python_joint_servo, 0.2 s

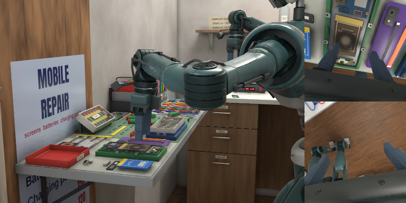R joints 101 78 -76 119 -75 110 -136, 346 -348 1101, 1 0 -100, 0 -100 0, 110. L joints 42 78 -40 121 81 -95 53, 373 363 958, 7 1 -100, 26 -97 1, 62. Torso joints 401. Base. Camera -188 1239 1230, 51 -84 -17, -86 -52 -1
right.servo_j([1.771, 1.363, -1.321, 2.078, -1.312, 1.924, -2.374])
right.gripper.move(0.110)
left.servo_j([0.739, 1.360, -0.691, 2.108, 1.415, -1.655, 0.923])
left.gripper.move(0.062)
torso.move(0.401)
base.move(0.000, 0.000, 0.000)

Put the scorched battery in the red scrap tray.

left.servo_j([0.720, 1.374, -0.698, 2.025, 1.443, -1.652, 0.845])
